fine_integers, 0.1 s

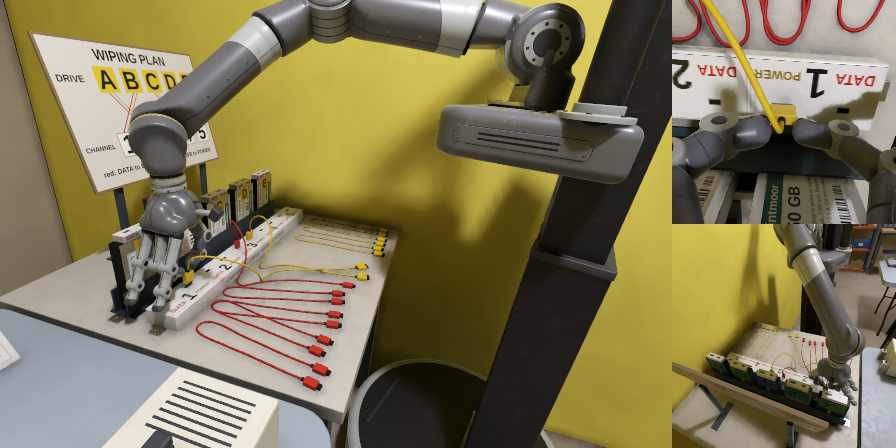R 527 442 75, -3 -5 -100, -34 94 -4, 16, tips 0 -22 159, 30 107 171, 0 17 161, -30 107 171. Base. Camera -53 755 454, 52 -76 -39, -80 -59 8
52719,44208,7465,5359,-30570,688,1556,0,-2208,15913,3034,10747,17068,0,1678,16102,-3034,10734,17076,0,0,0

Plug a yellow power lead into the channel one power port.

52858,44157,7143,5371,-30655,681,74,0,-1508,15513,3034,10727,17035,0,578,15502,-3034,10697,17064,25,0,-5
